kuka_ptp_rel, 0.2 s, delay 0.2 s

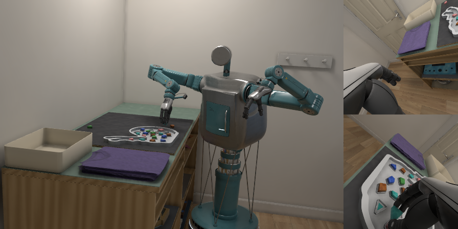R joints 119 49 -109 135 59 -61 69, 448 -122 930, 0 -1 -100, 89 45 0, 23, tips 15 27 124, 24 65 126, 7 66 125. L joints 116 104 -68 126 94 -87 23, 369 441 1079, 0 0 -100, -100 0 0, 96, tips 15 12 123, 21 -106 124, 4 -106 125. Torso joints 229. Base. Camera 1696 1480 1406, -61 -76 -21, -78 62 5

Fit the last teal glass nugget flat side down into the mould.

R: PTP_REL {A1 0.02, A2 -0.54, A3 0.10, A4 -0.03, A5 0.07, A6 -0.59, A7 0.54}
R: GRIP(8.2)
L: PTP_REL {A1 -0.02, A2 0.01, A3 -0.04, A4 -0.05, A5 -0.01, A6 0.04, A7 -0.05}
